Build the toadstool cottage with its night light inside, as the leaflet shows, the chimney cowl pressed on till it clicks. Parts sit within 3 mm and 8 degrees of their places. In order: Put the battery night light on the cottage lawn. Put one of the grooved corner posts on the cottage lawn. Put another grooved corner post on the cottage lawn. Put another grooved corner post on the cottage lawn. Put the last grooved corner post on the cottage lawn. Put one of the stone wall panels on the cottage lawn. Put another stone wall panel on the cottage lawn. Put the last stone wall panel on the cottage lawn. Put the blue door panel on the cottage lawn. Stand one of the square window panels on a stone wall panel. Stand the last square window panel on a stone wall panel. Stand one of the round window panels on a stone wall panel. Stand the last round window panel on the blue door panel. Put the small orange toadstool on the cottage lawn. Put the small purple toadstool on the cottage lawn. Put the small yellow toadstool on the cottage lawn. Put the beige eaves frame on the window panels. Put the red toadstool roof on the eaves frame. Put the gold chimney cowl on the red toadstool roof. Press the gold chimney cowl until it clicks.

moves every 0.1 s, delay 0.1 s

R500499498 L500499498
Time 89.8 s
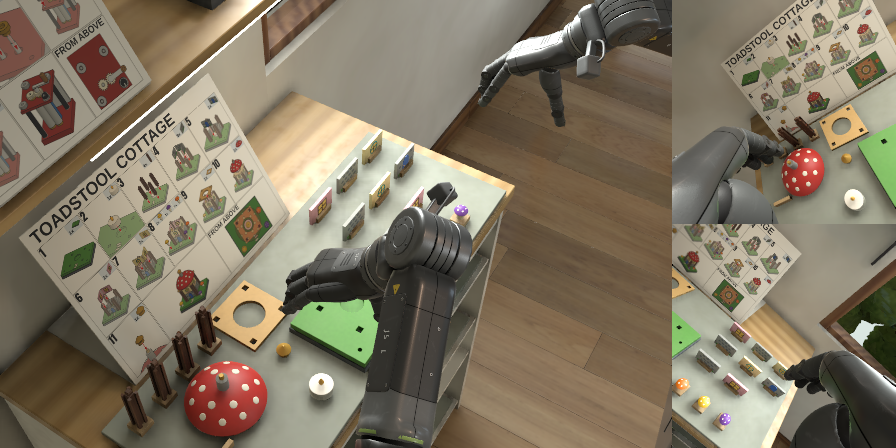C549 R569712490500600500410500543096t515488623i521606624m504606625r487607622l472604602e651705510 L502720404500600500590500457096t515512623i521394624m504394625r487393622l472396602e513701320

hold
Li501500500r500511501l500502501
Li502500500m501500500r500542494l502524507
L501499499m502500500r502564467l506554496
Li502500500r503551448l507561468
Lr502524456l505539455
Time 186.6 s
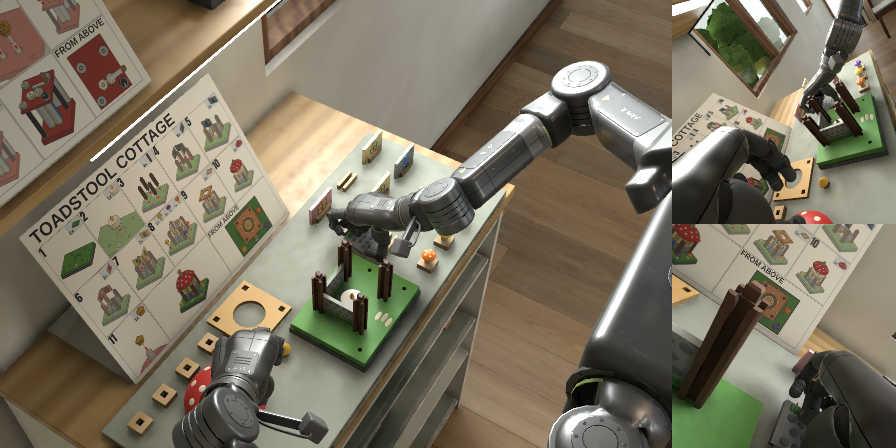C549 R506785483475597505418476552030t516516607i516579608m506544574r490540566l478539560e601728515 L477743393504595531488531406030t514476624i524431625m506431625r490460566l479461559e507709289

R500504502496500494500
R501503502497500495500t499498501e495493500
R501503502498500497500
hold
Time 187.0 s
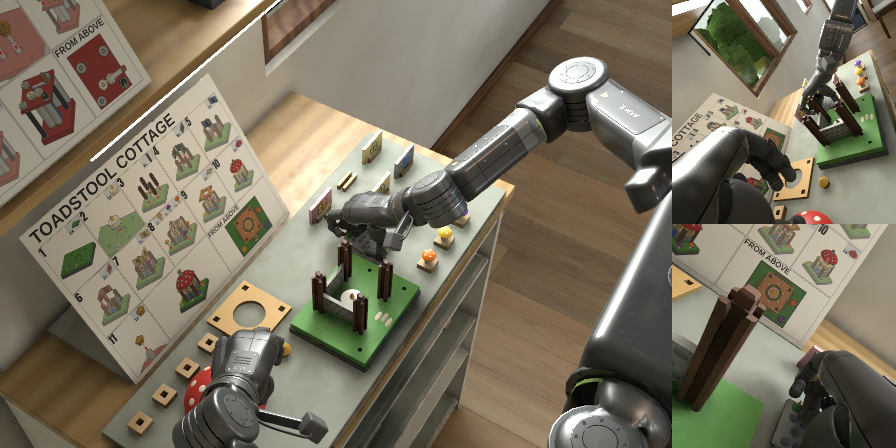C549 R506786483482598501417484553031t516515607i516579608m506544574r490540566l478539560e599725515 L476743393504595531488531406030t514476624i524431625m506431625r490460566l479461559e507709289

R502502501
hold
Rt500502500i500497500
Rt501504499i501495500
hold
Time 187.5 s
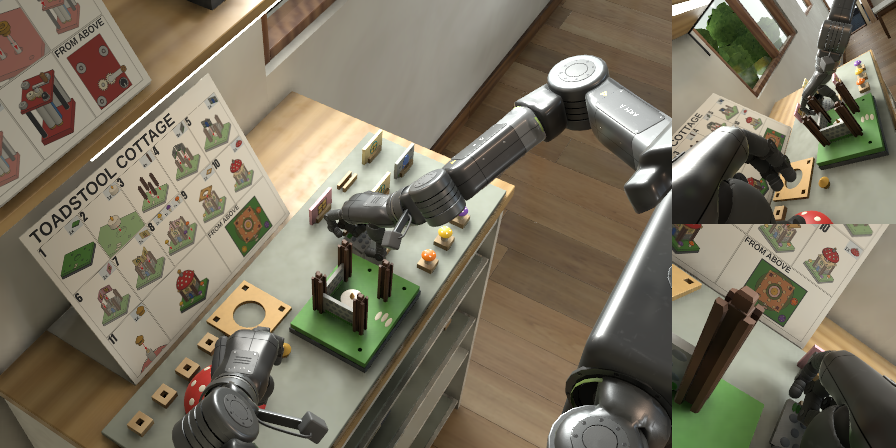C549 R506786483482598501417485553028t516517607i516576608m506544574r490540566l478539560e599725515 L477743393504595531488531406030t514476624i524431625m506431625r490460566l479461559e507709289

Rt501504500i501495500
Rt500505500i500495500
Ri500497500
Rt499501500i500498499m500500499
Rt500503499i501496498m500500497r500500497l501500498
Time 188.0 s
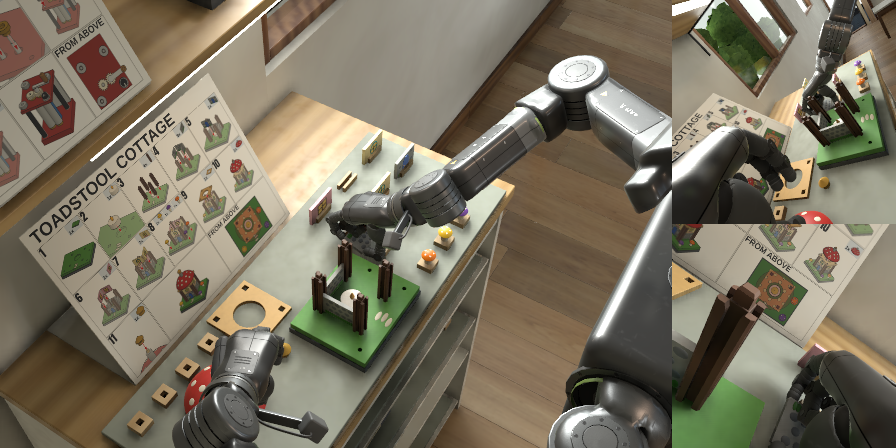C549 R506786483482598501417484553023t517519607i516572608m506544574r490540566l478539560e599726515 L477743393504595531488531406030t514476624i524431625m506431625r490460566l479461559e507709289

R501500502i501495498
R501495501t500505499m500500497r500500497l501500497
R501489501t500505499i501495499m500500497r500500497
R501485501t500505499m500500497r500500497l501500498
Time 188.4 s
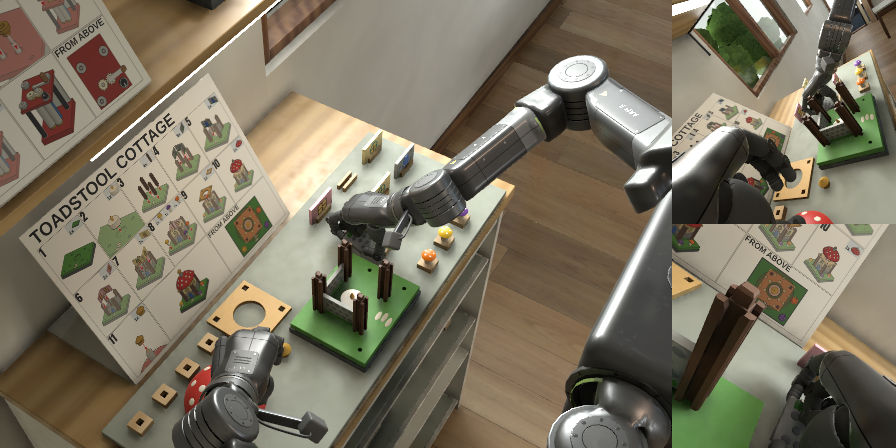C549 R506785483482598501417484553021t517521606i517570607m506544571r490540563l479539557e600725515 L476743394504595531488531406030t514476624i524431625m506431625r490460566l479461559e507709289

R501484501t500503500i500497500m500500497r500500497l500500498
R501484500t500503500i500498500m500500497r500500497l500500498
R501484500t500503500i500498500m500500497r500501498l500501498
R501485500t500503499i500497499
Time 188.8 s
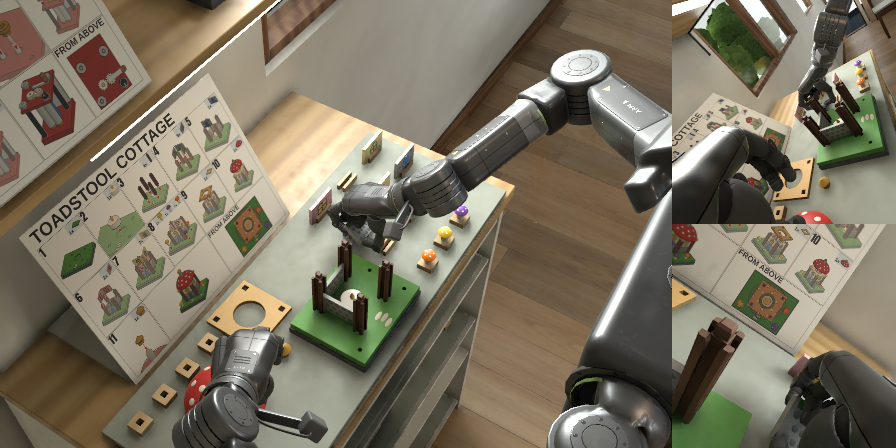C549 R506779483482598501417484553016t517524606i517567607m506544567r490540559l479540554e600722516 L476743394504595531488531406030t514476624i524431625m506431625r490460566l479461559e507709289

R501485500r499502500l500501499
R501485500t500503500i500498500
R501488500t501503501i500497501m500499509r500499507l500498506
R501493500t501504501i500497501
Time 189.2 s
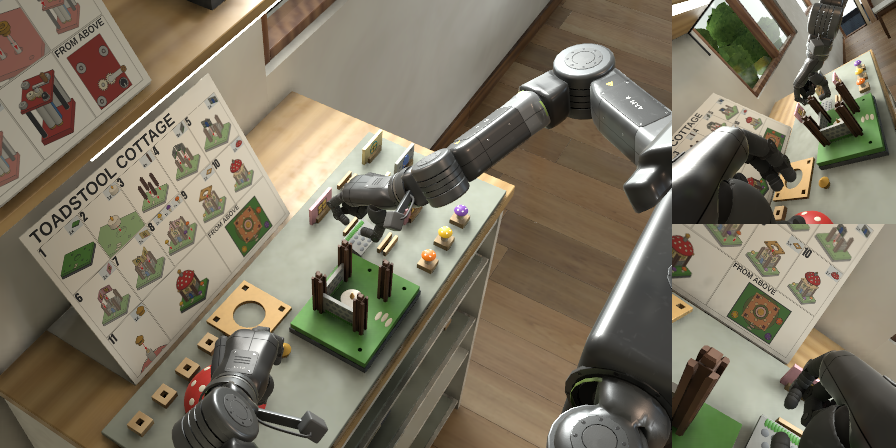C549 R506773483482598501417484553011t517527606i518564607m506544566r490542559l478541553e600720516 L476743394504595531488531406030t514476624i524431625m506431625r490460566l479461559e507709289

Rt501504501i501496501m500500507
Rt500504500i500495500
Rt500503500i500495500
Rt500503500i500495500
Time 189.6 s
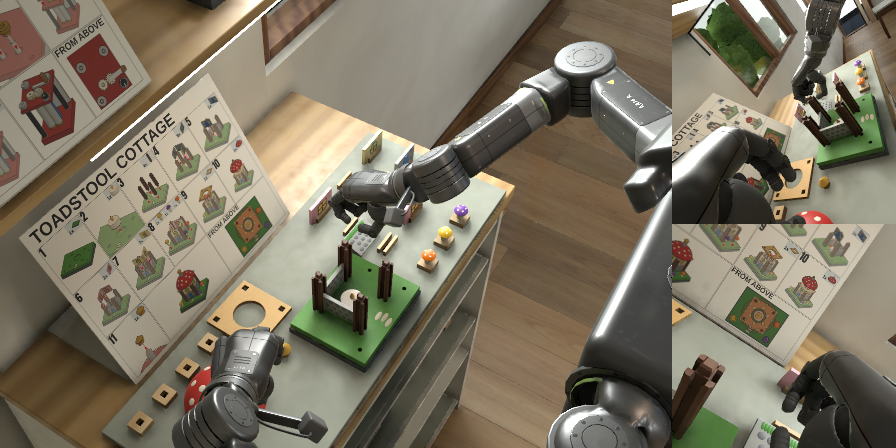C549 R506772483482598501417484553004t517532607i518559608m506543574r490540566l479539559e600720516 L476743394504595531488531406030t514476624i524431625m506431625r490460566l479461559e507709289

Rt500503500i501495500
Rt500503500i501495500
Rt500503500i501495500
Rt500503500
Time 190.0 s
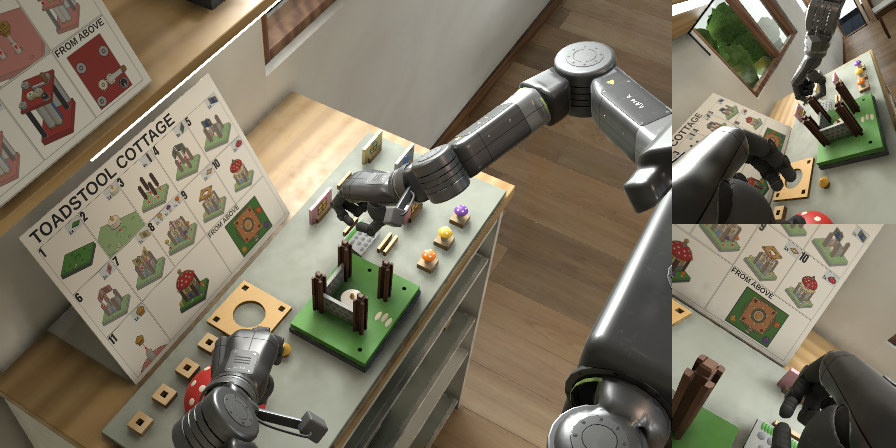C549 R506772483482598501417484553000t517536607i519553608m506543574r490540566l479539559e600720516 L476743394504595531488531406030t514476624i524431625m506431625r490460566l479461559e507709289

Rt500496500i498509500
Rt500490500i498516500
Rt499484499i497518499
Rt497484501i497519499
